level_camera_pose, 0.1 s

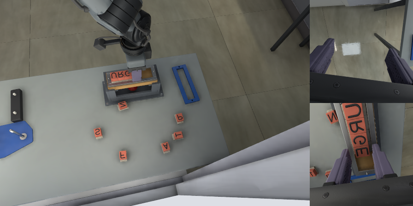R -32 587 358, 0 100 0, -20 0 98, 40. L 508 406 323, -6 99 -16, -100 -6 4, 94. Base. Camera 1536, 5 92 39, 100 -5 0
R492647339500600500480500598040 L627601331494599484400494504094 B500500500

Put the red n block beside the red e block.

R491643337498600492487508599036
